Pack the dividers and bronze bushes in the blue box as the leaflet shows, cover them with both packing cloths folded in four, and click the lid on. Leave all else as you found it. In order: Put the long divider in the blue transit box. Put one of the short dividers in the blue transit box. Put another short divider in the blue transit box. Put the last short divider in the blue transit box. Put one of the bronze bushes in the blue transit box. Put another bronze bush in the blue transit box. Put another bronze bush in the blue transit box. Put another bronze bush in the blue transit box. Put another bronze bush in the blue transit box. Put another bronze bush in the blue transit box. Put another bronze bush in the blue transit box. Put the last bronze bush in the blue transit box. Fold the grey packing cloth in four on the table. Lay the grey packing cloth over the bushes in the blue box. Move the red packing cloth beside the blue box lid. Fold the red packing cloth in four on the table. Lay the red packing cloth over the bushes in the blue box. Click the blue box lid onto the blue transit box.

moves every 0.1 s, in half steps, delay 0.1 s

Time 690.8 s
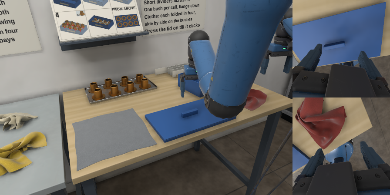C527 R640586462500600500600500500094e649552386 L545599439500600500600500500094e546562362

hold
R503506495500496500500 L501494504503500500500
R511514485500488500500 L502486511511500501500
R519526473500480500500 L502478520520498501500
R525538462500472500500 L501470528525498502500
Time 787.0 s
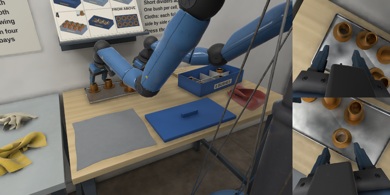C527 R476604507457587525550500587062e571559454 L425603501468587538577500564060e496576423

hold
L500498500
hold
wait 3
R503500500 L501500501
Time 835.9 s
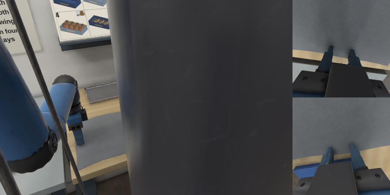C527 R486623425500600500462500592042e531559359 L427623401500600500538500408040e439559322

R500508500 L501508499
hold
R501504499500500500497 L500502500
R501504499500500500496
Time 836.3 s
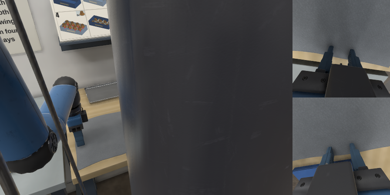C527 R486623425500600500462500592042e531559360 L427623400500600500538500408040e439559322

R500504500500500500509 L500502500
R500504500
hold
hold
R500504500500500500497 L500502500500500500496
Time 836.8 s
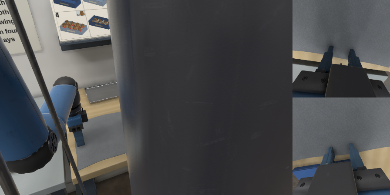C527 R486623425500600500462500592041e531559360 L427623400500600500538500408040e439559322

hold
hold
R500504500500500500494
hold
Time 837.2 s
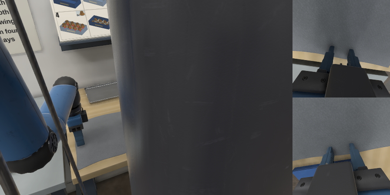C527 R486623425500600500462500592036e531559360 L427623400500600500538500408036e439559322

hold
R500504500500500500495 L500502500500500500494
hold
hold
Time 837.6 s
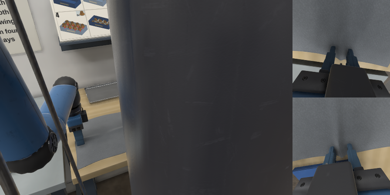C527 R486623425500600500462500592031e531559360 L427623400500600500538500408030e439559322

hold
R500504500499500501494 L500502500500500500495
hold
R500504500500500500500
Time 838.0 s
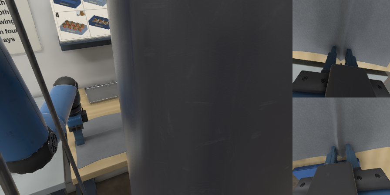C527 R486623425499600500462500592025e531559360 L427623400500600500538500408025e439559322

hold
R500504500500500500495 L500502500500500500495
hold
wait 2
R501504499500500500494 L499502501500500500494
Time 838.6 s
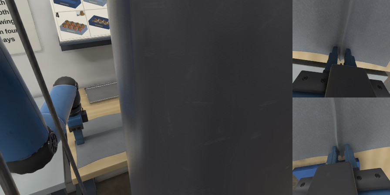C527 R486623425500600500462500592020e531559360 L427623400500600500538500408020e439559322

hold
hold
L500502500
R500504500500500500496 L500502500500500500496
hold
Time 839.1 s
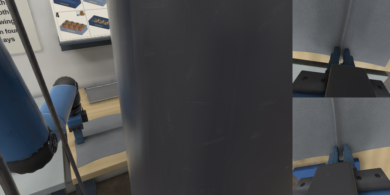C527 R486623425499600500462499592011e531559359 L427623400500600500538500408010e439559322

hold
hold
R500504500499500499496 L500502500500500500497
hold
R500504500500500500503
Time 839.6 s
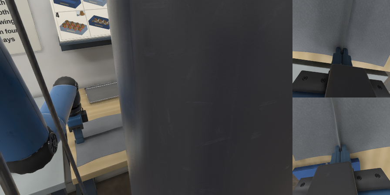C527 R486623425500600500462500592005e531559360 L427623400500600500538501408005e439559321

hold
R500504500500500500495 L500502500499500499495
hold
hold
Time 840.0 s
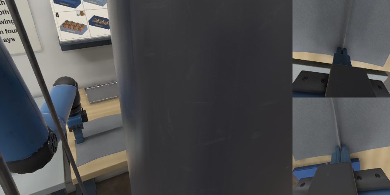C527 R486623425500600500462500592005e531559360 L427623400500600500538500408002e439559322

hold
hold
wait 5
R500498500 L500496500
R500490500 L500488500
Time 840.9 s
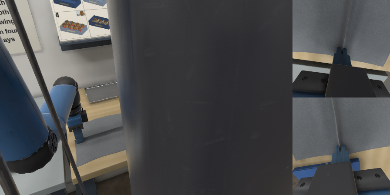C527 R486623425500600500462500592003e531559360 L427623400500600500538500408002e439559322

R500480500 L499478501
R500470500 L500470500
R501462499 L500462500
R501458499 L500458500
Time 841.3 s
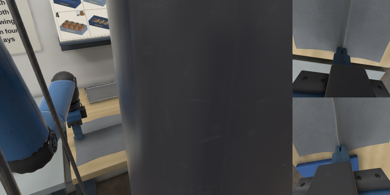C527 R486617425500600500462500592003e531559359 L427617401500600500538500408002e439559322

R499458501 L499458501
R497460505 L498460504
R497462508 L497464508
R495464512 L495464512
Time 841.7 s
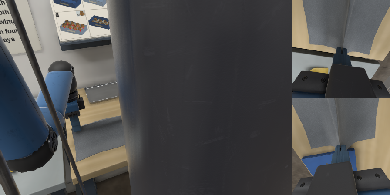C527 R485608426500600500462500592003e530559361 L426608401500600500538500408002e439559323

R493466519 L492466518
R493468522 L490468522
R490468525 L490468528
R487470530 L488470529
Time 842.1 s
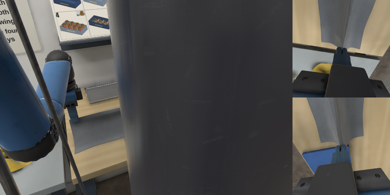C527 R484601430500600500462500592003e528558364 L425601405500600500538500408002e438558327

R487472533 L487472533
R486474536 L486474536
R486476536 L486474536
R485476535 L485476535
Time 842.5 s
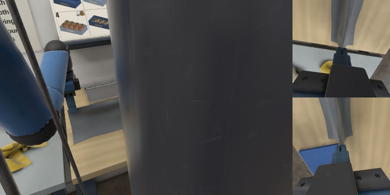C527 R480595439500600500462500592003e523554373 L421594414500600500538500408002e435554338

R485474535 L485476535
R485476535 L487476533501500501500
R487480530 L488478529
R490482525 L490482525
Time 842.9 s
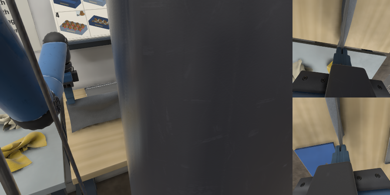C527 R477590446500600500462500592003e518550381 L418589422500600500538500408002e433550345

R495486518 L492488518
R496490511 L495490512
R498494504
hold
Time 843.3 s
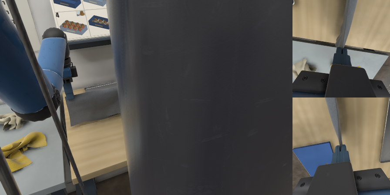C527 R476587449500600500462500592003e517549383 L417587425500600500538500408002e433548349

L500498500
R500500500
hold
hold
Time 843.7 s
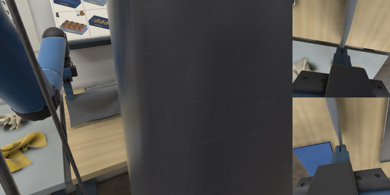C527 R476587449500600500462500592003e517549383 L417587425500600500538500408002e433548349

hold
hold
hold
hold
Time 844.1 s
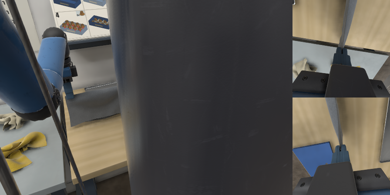C527 R476587449500600500462500592003e517549384 L417587425500600500538500408002e433548349

hold
hold
hold
hold
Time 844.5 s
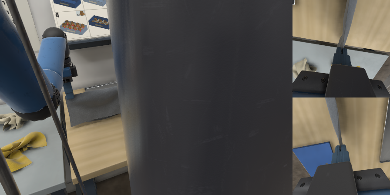C527 R476587449500600500462500592003e517549384 L417587425500600500538500408002e433548349

R503504495501500501500 L503506495
R505512490504500502500 L504512489504500502500
R507520483505500503500 L507518483505500503500
R509524476508500503500 L510524478508500503500
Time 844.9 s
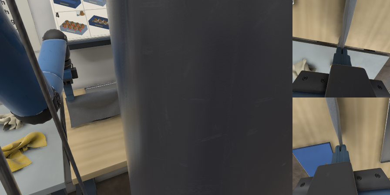C527 R477590447499600503462497592003e519551380 L418590423499600502538503408002e434550345

R510524475510500505500 L510526475510500505500
R510524475511500504500 L510524475512500505500
R509524476512500505500 L509524476512500505500
R510524478514500506500 L509524476514500506500
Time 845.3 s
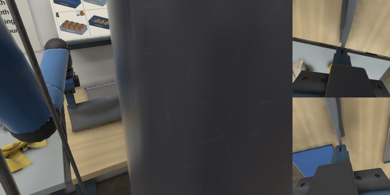C527 R479596442495599511462488592003e524556370 L420596417495599511538512408002e436555334

R511522477517500507500 L510522475517500507500
R510522475517500507500 L510522475517500507500
R510522475517500507500 L510522475515500505500
R510522475517500507500 L510522475515500505500
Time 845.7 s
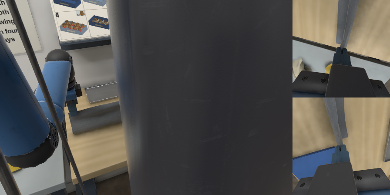C527 R481601437490597523463475589003e531559359 L422601412491597523537525411002e439559321

R510522475515500505500 L510522475517500507500
R510522475514500506500 L510522478517500507500
R511522477515500508500 L509522476514500506500
R511522477517500507500 L510522475514500506500
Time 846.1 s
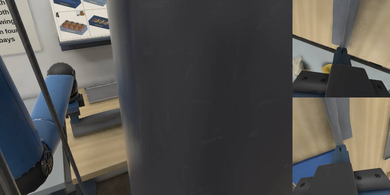C527 R483606431486593534465463586003e539561348 L424606407486593534536537414002e441561308

R509522476515500505500 L510522475517500507500
R510522475515500505500 L510522475517500507500
R510520475514500506500 L510520475515500505500
R510522475514500506500 L510520475514502506500
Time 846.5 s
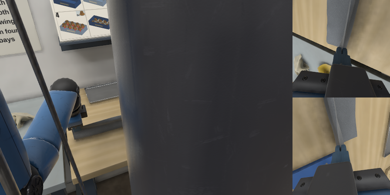C527 R485611426482588544466452581003e547560338 L426611401482588545534548419002e442561295

R510522475515500505500 L510522475514502506500
R510522475515500505500 L510522475515500505500
R510522475514500506500 L510522475515500505500
R511522474515500508500 L510520475514500506500
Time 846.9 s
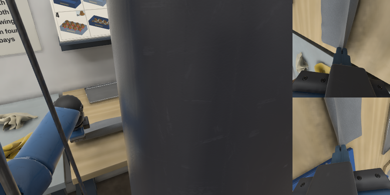C527 R487615421479582553468443576003e553559332 L428615396479582553531557424002e442559287

R511518474514500506500 L511518474512500505500
R510516472512500505500 L511516474511500504500
R510512475508500503500 L510512475508500503500
R508508479504500502500 L507508478505500503500
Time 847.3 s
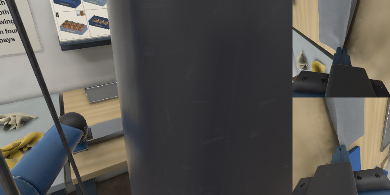C527 R490619414475575561471434570003e562557326 L431619390475576560529565430002e440557277

R508504485503500500500 L507506483504500502500
R505504488 L505504488
R503502495501500501500
R501500499
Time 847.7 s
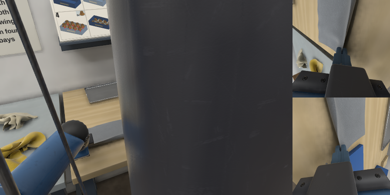C527 R491620412475574562472433569003e564556325 L432620387475575562528567431002e438556274

L500500500
hold
hold
hold
R500500500500500500514 L500500500500500500514
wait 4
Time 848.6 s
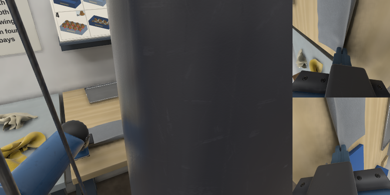C527 R491620412475574562472433569011e564556325 L432620387475575562529567431008e438556274

hold
hold
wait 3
R504494489 L504494489
R510490478500500500503 L509490476500500500503
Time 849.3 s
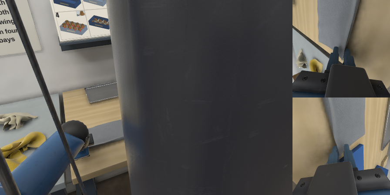C527 R492620411475574562472433569017e565555324 L433620386475575562529567431016e438556273

R513486472 L512486471
R512480471500500500508 L513480472500500500508
R509470474 L510470475
R508462479500500500507 L509460476500500500504
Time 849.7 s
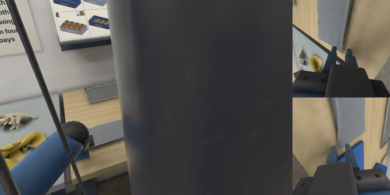C527 R494615405475574562472433569025e572553322 L435615380475575562529567431024e434553268

R504460483499504501500 L507460481499498499500
R498464486496510501500 L501464486497496497500
R487478498490518504500 L493476493493494495500
R478492506487526506504 L487488498489492494500
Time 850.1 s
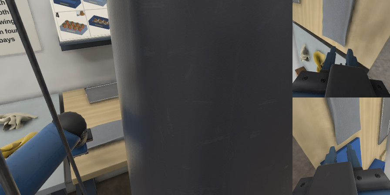C527 R494608402477576561476435572029e575552323 L436608377475576560531565431028e432552265

R474500510486530505500 L484494500489490491500
R474502510484530506500 L484496500488490489503
R473500508484530506500 L484496500486490491500
R474500507484530506503 L486494499488490492504
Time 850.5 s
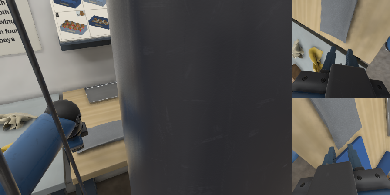C527 R488608404488582556500444583033e564557332 L432606377477584549542555427029e438554268

R474500507484530506500 L486496499489490491500
R474500507486528505500 L485496498489490491500
R474500507486528505500 L486494499488490492500
R473498508484530506504 L486494499488490492500
